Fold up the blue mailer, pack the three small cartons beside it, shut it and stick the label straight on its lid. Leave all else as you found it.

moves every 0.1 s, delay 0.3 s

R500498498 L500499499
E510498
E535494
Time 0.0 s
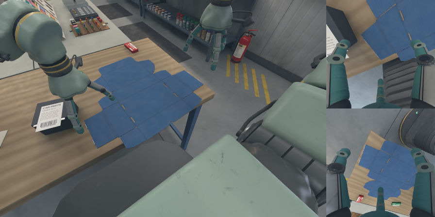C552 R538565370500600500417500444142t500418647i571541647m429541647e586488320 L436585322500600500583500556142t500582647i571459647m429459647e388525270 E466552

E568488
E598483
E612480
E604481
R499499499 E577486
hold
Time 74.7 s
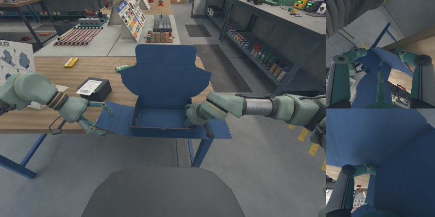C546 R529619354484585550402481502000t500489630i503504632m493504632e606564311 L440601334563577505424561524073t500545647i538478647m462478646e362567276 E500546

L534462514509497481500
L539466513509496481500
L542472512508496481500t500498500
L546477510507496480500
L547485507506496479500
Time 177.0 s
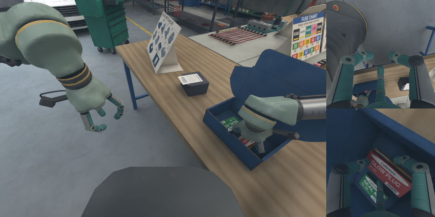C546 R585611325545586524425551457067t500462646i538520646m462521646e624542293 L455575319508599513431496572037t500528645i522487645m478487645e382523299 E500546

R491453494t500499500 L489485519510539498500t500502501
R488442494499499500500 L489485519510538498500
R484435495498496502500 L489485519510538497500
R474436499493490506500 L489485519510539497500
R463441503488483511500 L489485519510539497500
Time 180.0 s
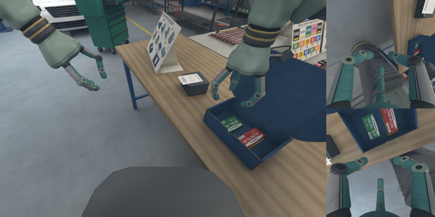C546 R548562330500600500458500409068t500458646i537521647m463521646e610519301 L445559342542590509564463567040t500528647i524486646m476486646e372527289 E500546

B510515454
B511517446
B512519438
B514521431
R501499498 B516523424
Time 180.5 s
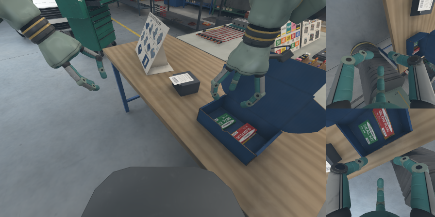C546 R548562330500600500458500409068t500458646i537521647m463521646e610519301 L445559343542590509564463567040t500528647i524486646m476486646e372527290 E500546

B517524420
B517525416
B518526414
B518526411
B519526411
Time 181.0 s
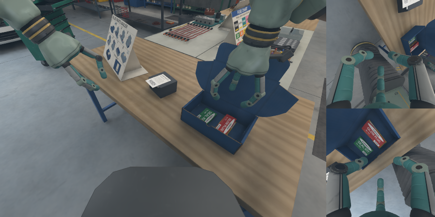C546 R548562330500600500458500409068t500458646i537521647m463521646e610519301 L445559343542590509564463567040t500528647i524486646m476486646e372527290 E500546

B518526412
B518526414
B517525416
B517524420
B515523425
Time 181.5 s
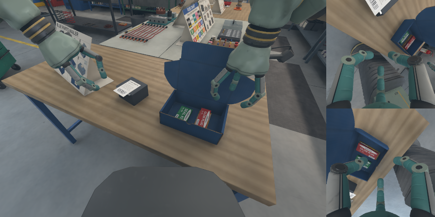C546 R548562330500600500458500409068t500458646i537521647m463521646e610519301 L445559343542590509564463567040t500528647i524486646m476486646e372527290 E500546

B514521432
B512519438
B511516446
B509514454
B507511464
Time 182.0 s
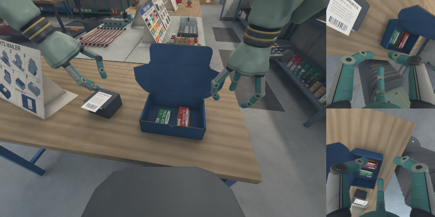C546 R548563330500600500458500409068t500458646i537521647m463521646e611519301 L445559342542590509564463567040t500528647i524486646m476486646e373527289 E500546

B505509473
B503506483
hold
hold
hold
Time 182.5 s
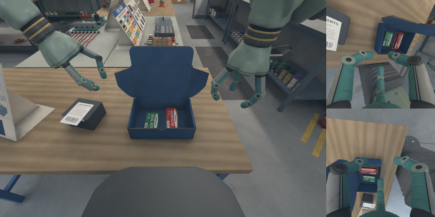C546 R548562329500600500458500409068t500458646i537521647m463521646e611519300 L445559342542590509564463567040t500528647i524486646m476486646e372527289 E500546

hold
hold
hold
hold
hold
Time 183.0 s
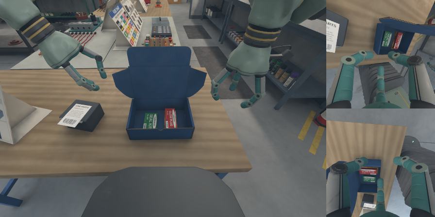C546 R548562330500600500458500409068t500458646i537521647m463521646e610519301 L445559342542590509564463567040t500528647i524486646m476486646e372527289 E500546

R502498504502495501500t500504500i496498500m504498500 L499498501
R504497510503489503500t500512500i489494500m510494500 L497498504
R506495520506479505500t500512500i489494500m510494500 L493497510
R508493529508471508500t500505500i496498500m504498500 L490496516500499500500
R510492535510464509500t500505499i493496498m507496499 L486495523
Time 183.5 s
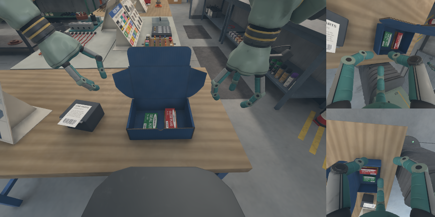C546 R548562330500600501460501409065t500460647i535520647m465520646e610519301 L445559343542590509564463567040t500528647i524486646m476486646e372527289 E500546

R511492539511461510500t500503500i497499500m503499500 L484495528
R512492540512460511500t500505499i493496498m506497498 L486496531
R512492541513459511500t500510497i487493495m512493495 L490497533501499500500
R511492542513459511500t500502499i497498499m503498499 L497499533
R509493543513459511500t500497501i504502502m497502502 L503500533
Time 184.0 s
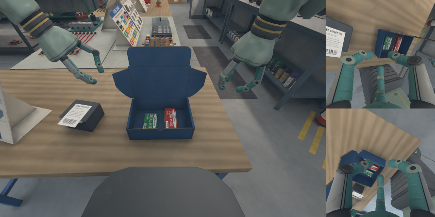C546 R551560341489599508493507401042t500471646i525514646m475514646e614521299 L441558349542590509563463568040t500528647i524486646m476486646e374527291 E500546

R500496546512459510500 L508502530500499501500
R492500548512461510500 L511502526
R486503543510467508500t500499501 L510502520
R484503535508474507500 L508501514
R488502521506484504500
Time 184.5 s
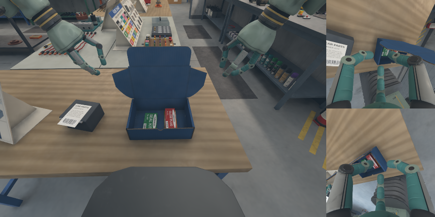C546 R553558359467594511546526415038t500472646i523513646m477514646e615525299 L440558363542590510563463568040t500528647i524486646m476486646e380525298 E500546

R493500510 L502499502
R497499503502497501500
R499499500
R500499499
hold
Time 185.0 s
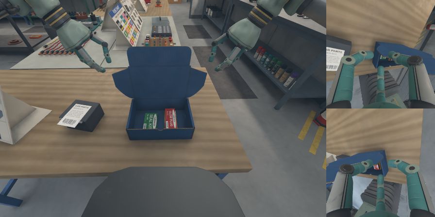C546 R549559370458590508566537434040t500472647i524514647m476514646e607527306 L442559368542590510563463569040t500528647i524486646m476486646e384525302 E500546

R499499499 L501500499
R494501499 L506502500
R486505499 L514505501
R474511499 L526510502
R465516500500501500500 L535515503
R461518500498504500500 L539518503499497499500
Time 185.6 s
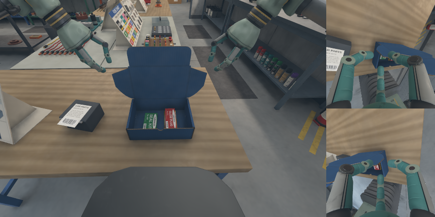C546 R548559370457590509566537435040t500472647i524514647m476514646e607528307 L442559368542590510563463569040t500528647i524486646m476486646e385525302 E500546

R464518500496509501500 L536518502496492499500
R474512500491518502500 L526513501492483498500
R484507499487527503500 L516507500487474497500
R494501498483534503500 L507501499484466496500
R499498496482538504500 L502498497482461495500
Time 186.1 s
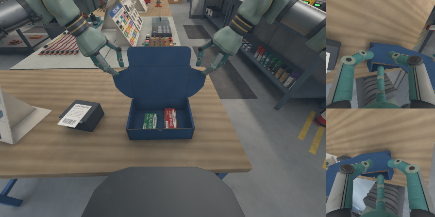C546 R536565371458590508564536432040t500472647i524514647m476514646e602531311 L454565369542590510561464571040t500528647i524486646m476486646e389528307 E500546

R501497493482540504500 L499497494482459495500
R502497491482542504500 L498497491482458495500
R501497488483542505500 L499497488483458495500
R500497486483542506500 L500497486484458494500i499498501
R498497485484542507500i498502500m500498500 L502497485485458492500
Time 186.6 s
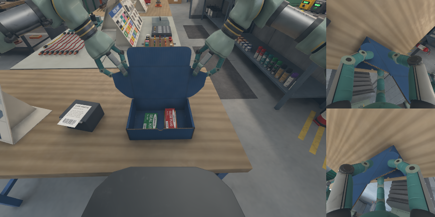C546 R533567370457590508528522407040t500472647i525513647m476514646e601532312 L458567369542590510525478594040t500528647i525487646m476486647e391529308 E500546

R497497485485541509500i497504500 L504497485485459490500m500504500e488506492
R495498486485535513500i496504499m500497500 L506498487485465486500i496496500
R493498488484526518500m500496500 L508498489485474482500
R492499493483512525500i496504499 L509499492484488475500i495496499m501503499
R491500497483498530500i496504499 L510500497484501469500
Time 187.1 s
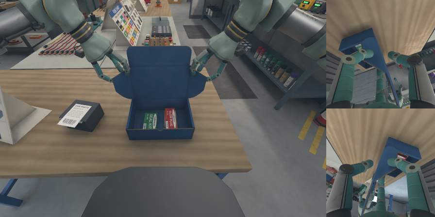C546 R533566366456589512474500403042t500472647i527512647m476516647e605535310 L458566365543589514470499596042t500528647i527488647m475484647e386531305 E500546

R490501501484488534500m501498499 L510501501485512465500i495496499
R489501503486482536500i496505500m501498499 L511502503487519463500
R488501503488478537500 L512501504489522463500
R488501501491477536500m500501500 L512501502492523464500i496496500
R489502495498478531500 L511501495499521469500m500499500
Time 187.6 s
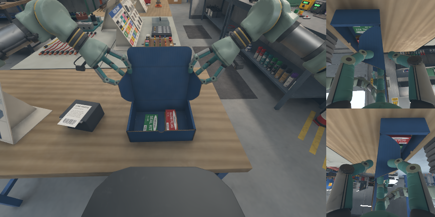C546 R529566364433574502464470412040t500472647i525513646m475513647e609546309 L462566362567574505460531586040t500528647i525487647m476487647e382541304 E500546

R491503487506482524500 L510502487507518476500m499499500
R494504475517488515500 L507504475517512485500i496498499
R497506465525493508500i497500500 L505506465525507493500
R499508459531497504500i498499500 L503509459531503497500
R500512457533499502500i498498500 L502511457533501499500i498500500
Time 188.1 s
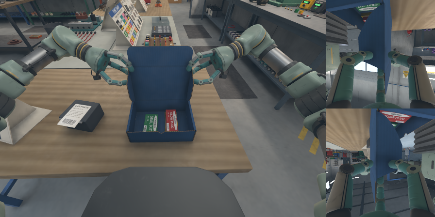C546 R525566363412541475503453412040t500472647i524517646m476513646e601559313 L466566362588542478499547588040t500528647i524485647m477487646e388555309 E500546

R500516459533500501500i500498501 L502516459534501500500
R500520462533500501500 L501520462534500501500i501501501
R500524464533500501500i502498501 L501524464534500501500i502501501
R500527466534500501500 L501526466534500500500i503501501
R500529468534500501500t500502499i502498500 L501528468533500500500i503502501
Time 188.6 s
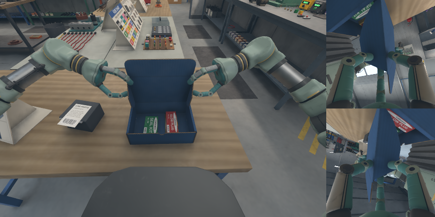C546 R524570350410541483514490402039t500471647i521516646m476513646e613567303 L467570349590541486511511599039t500528647i520484646m476486646e377561299 E500546

R500530471533500501500i502498500 L501529471532500500500i503502501
R499526477528500501500i502498500 L501525477528500500500t500499500i503502501
R499521483521500500500t500502499i502498500 L501520483522500500500i503502501
R500513489513500500500 L501512490514500500500
hold
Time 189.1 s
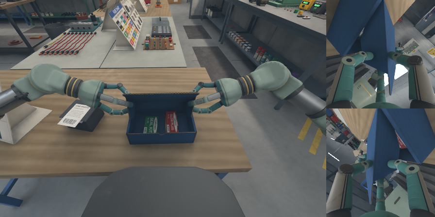C546 R524580338410544502514534407040t500471647i523515647m476513646e624574288 L467581337590544505511467594040t500529647i523485647m476486646e366566284 E500546

R500502497 Li501502500
Rt500503500
Ri499499500
Li500501499
R500499499t500498499i503501499m496503500 L500499498t500503499i503499499m497498500
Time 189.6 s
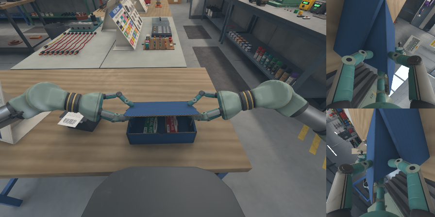C546 R524586334410542511514551415041t500471646i525514647m476513646e628577282 L467586333590542514511449585041t500528647i525486647m476486646e363569277 E500546

R504499499t500488499i512506499m488507500 L496499498t500513499i511494499m489493500
R509498499t500477499i522512499m482511500 L490498498t500523499i521488499m482489500
R518497500t500468499i530518498m478513500 L481497498t500526500i529482498m478487500
R526496501t500466497i533520496m476514500 L473495498t500526500i526484499m476486500
R530491508500498501500t500471497i518512500m481511500 L468487494497496502500t500526501i521486500m476486500
R530485517500496501500t500490500i506504501 L467477489494491505500t500528499i515490501m479488500
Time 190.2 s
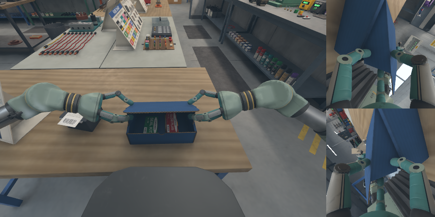C546 R525586334410542511514551415062t500460646i535518646m467519647e628576281 L467586333590542514511449585062t500540646i535482646m467481646e363568276 E500546

R525476533499492502500t500502502i497499502 L469460482488483509500t500515501i512492501m484490500
R520467546498489503500t500507502 L472445477483476513500t500506500
R514461556497486504500 L474435473480471515500t500502500
R508459559496485505500t500502501 L478431473479468517500t500502499m499500500
R493465555496484505500 L492436479478467517500t500501500
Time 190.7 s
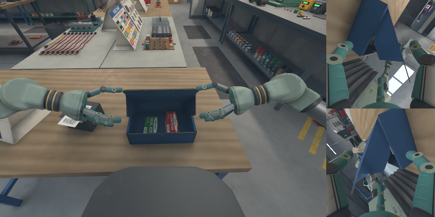C546 R535583339409542508516550415124t500427645i561535646m442534647e630574279 L455581331587546518506454589142t500581646i568461647m433461647e358562268 E500546

R476473549496485505500 L510443488478466517500t500499500e524457558
R456484542497485505500 L534454500477466517500
R442493537497485505500 L554462511478465517500
R434501527497485505500 L568467517478465518500
R430507517497485504500 L574470519478466518500
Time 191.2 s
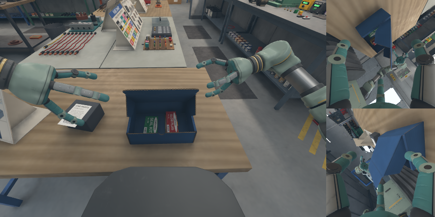C546 R537569359407536488529548417120t500432647i559534646m441534647e614568303 L449558323564570532477478595142t500582647i571459647m429459647e358547269 E500546

R430514502497485504500 L576471519478466518500
R432519492497486504500 L576474519478466518500
R443519487498488504500 L572484516479466518500
R456516487498491503500 L565496513480468517500
R473509491 L549510507483473514500
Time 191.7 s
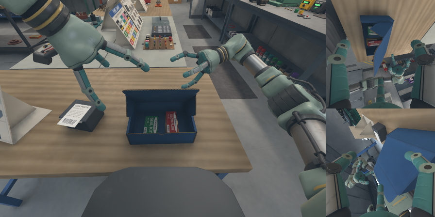C546 R513570369410529467543546423120t500432647i559534646m441534647e586563321 L470545328531590529440495580142t500582647i571459647m429459647e389520303 E500546

L534517502487479510500
L518515499492487506500
hold
L502503498
hold
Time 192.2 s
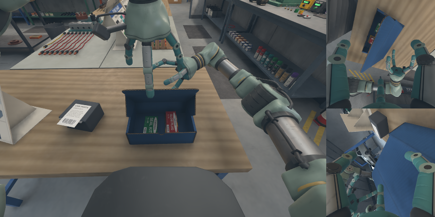C546 R497575365414524456550546427120t500432647i559534646m441534647e572566325 L492544333503599510414497551142t500582647i571459647m429459647e424505314 E500546

hold
R500499498
hold
hold
L499499499
R499498497 L498499498
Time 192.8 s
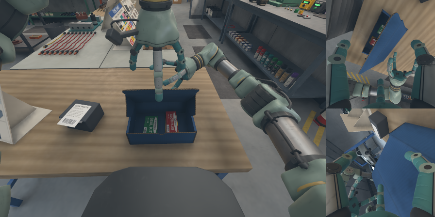C546 R496575365414524456550546427120t500432647i559534646m441534647e572566325 L494547333500600507411496546142t500582647i571459647m429459647e428505315 E500546

hold
hold
L499499499
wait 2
L500503492
R500500497 L500507482500501500500
R500502496502500500500 L500516468500502500500
R501506495505501500500 L500524456
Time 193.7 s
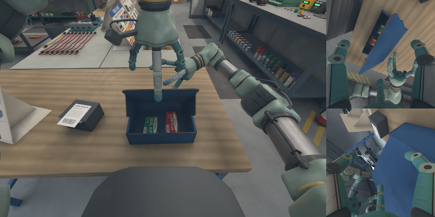C546 R496575365414524456550546427120t500432647i559534646m441534647e572567325 L494547333500600507411497546142t500582647i571459647m429459647e428506315 E500546

R501513492510502500500 L501532449500502500500
R502519489515502501500 L501539446
R502521486519502501500 L501544448
R502520484521501501500 L501549452
R501515484519501500500 L500553457
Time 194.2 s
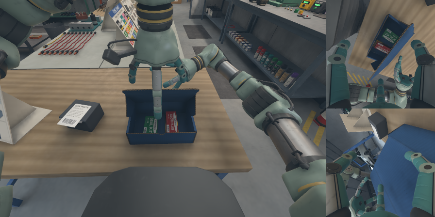C546 R497577364413526458550549428120t500432647i559534646m441534647e574568324 L494554322500600507412496548142t500582647i571459647m429459647e427510317 E500546

R500510485516500500500 L500557462m501499500
R500505486513500500500 L500560468
R500502487510500500500 L499563473m502499500
R500501489508500501500 L499563480498500500500
R500499491506500501500 L499561486497500500500
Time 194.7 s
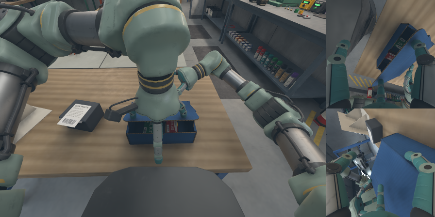C546 R497585360412535467548565442120t500432647i559534646m441534647e584575319 L495572305500600508412496548142t500582646i571459647m428460647e430524324 E500546

R499499494 L499556491496500500500m502500500
L499552495495500500500
L499547497m502500501
L499544499496500500500
L499538500t500499501
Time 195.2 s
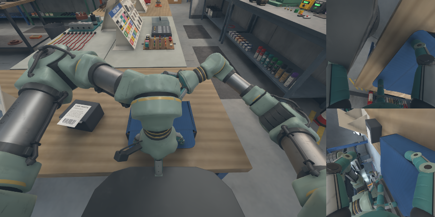C546 R497586356412538471548572449120t500432647i560534646m441534647e588578317 L495596297499600505412497548142t500582646i571459647m429459646e435542328 E500546

L499529501
L499515501500500498500
L499501502503500499500m499501500
Ri497500501 L500489503507500499500m498502500
L500481506509500500500m497502500
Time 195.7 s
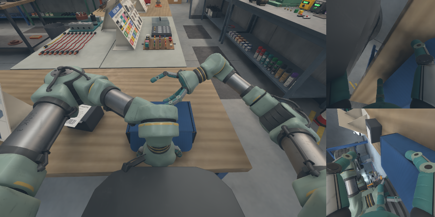C546 R497586356412538471548572449121t500432647i561534646m441534647e588578317 L495612297499600501412498548142t500581647i571459647m431458647e434555328 E500546

Ri495501501 L500476510509500500500m496502499
Ri493502501 L500474513508500500500t500501499
Ri491502502 L500475516m495503498
L500476519504500500500
Ri489502502 L499477521504500500500t500502499m494503498
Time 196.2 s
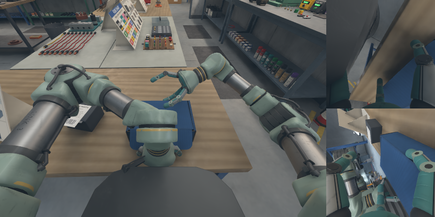C546 R497586357412538471548572450123t500432647i565532646m441534647e588578317 L495610298499600508412496548142t500581647i571459647m432458648e435551328 E500546

Ri488502502 L499478522m493502498
Ri487502502 L499479523503499500500
Ri486503502 L499481522503499500500m493501498
Ri486503501 L499485519m494501498
Ri487503501 L500488516503499499500
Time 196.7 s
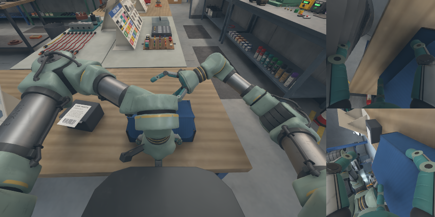C546 R497586357412538471548573450122t500432647i564532646m441534647e588578317 L495602304499599514413493548142t500582647i571459647m431460647e433543328 E500546

R499501495502500499500i488502500
R499502493506500499500 L500493508502499499500t500502499m493501497
R499504490512500500500m502505500 L500495504m492501497
R499506488517500500500m504509500
R499507486522500500500m504510500 Lt500501500
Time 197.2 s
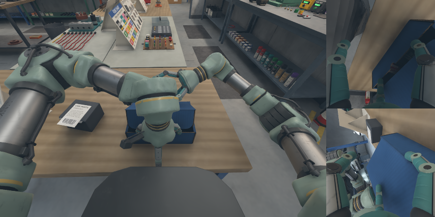C546 R497585356412538471548572450120t500432647i559535647m439529647e588577317 L494598311499599516413491548142t500582647i571459647m431459647e430539327 E500546

R499509485524500500500i495500501m505512500 L500496500
R499512485526500500500i497501501m504516500 L500493497
R499515486526501500500i504499501m503521500 L501491494500500500500
R498518486527501500500i508498500m502526500 L501485488499500499500
R497520487527501500500i508498499m503533499 L502480483498500499500m493500497
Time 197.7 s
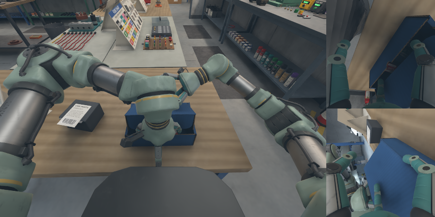C546 R497586353412542478547581464113t500432647i550536647m440521646e593579314 L494598311499599516413492548142t500581647i571459647m429459647e430539327 E500546

R498518488524500500500m499535498 L501474480498500500500t500504498
R498514491519500500500m493535496 L501473483497500500500t500504498m493500497
R499513494513500499500m489537495 L501474488497500500500
Ri501500500m488527494 L500480492497500500500t500502499m496500499
Rm490522494 L499487493t500499501m504499502
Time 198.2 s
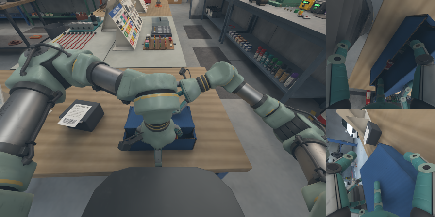C546 R497589350411546492546588489110t500432647i558534647m449517647e599583309 L494595306499599512412493548142t500580647i571459647m430459647e431539328 E500546

Lt500498501m506500502
Rm490522494 Lt500498501m505500502
hold
Rm489522494
hold
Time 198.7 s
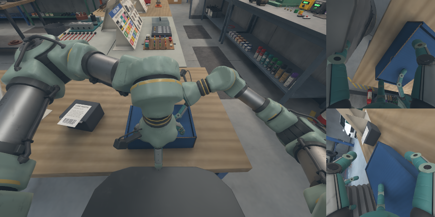C546 R497591349411546496547588497119t500432647i559534647m444534647e600584308 L495588303499600509412495548142t500583646i571459647m426459646e432535327 E500546

R499506498t500505500i496498500m498509498 L499498501t500495500i496502500m504502500
R499501497501499499500t500512500i490494500m507497500 L495496508503504500500t500488500i490506500m511506500
R500495497498500499500i490494500m509495500 L490492517508510500500t500488500
R502482497494501499500t500508500i490494500m510495500 L481487533515519499500t500490499i492505499m509505499
R506471498489504498500t500504500i490494500m510494500 L473482547522527499500t500494500i491505500m509505500
R515465502486512495500t500504500i490494500m509494500 L466480559527533499500t500495500i491505500m510506500
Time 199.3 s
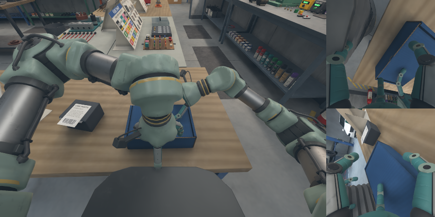C546 R497591349412547495547588497107t500439647i553531647m445531647e600584307 L494588304499599510413494549132t500574647i564463647m436463647e432534327 E500546

R525467509483521490500t500505500i490494500m510494500 L461480564530536500500t500495500i490506500m511506500
R535471516482532484500t500507500i490494500m510494500 L458483567532537500500t500494500i491506500m510506500
R543477522481540480500t500508500i490494500m510494500 L455486566532537500500t500493500i491506500m510506500
R547484524481545477500t500511500i489494500m511494500 L449491562532538500500t500492500i490506500m510506500
R550490526480547476500t500512500i489494500m511494500 L442495556532538500500t500492500i490505500m510506500
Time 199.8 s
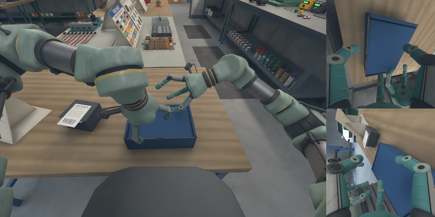C546 R503582350414552499551583477079t500448647i539522647m460523647e603577308 L484582324510592537436477574103t500563647i551470647m450471647e414526320 E500546

R551495525481547476500t500512500i491495500m510494500 L435500548532537500500t500491500i490506500m510506500e406552422
R550497525481547477500t500513500i495497500m505497500 L430504540531536499500t500491500i489506500m509505500e417548412
R546498522483542479500t500503499i498499499m503498499 L433506533529532499500t500491500i495503500m504503500
R540497520485537481500t500507498i490495497m510494497 L440505527525528499500t500488500i495503500m504502500
R535497517487532483500t500503500i499500500m501499500 L448505523522525499500t500488500
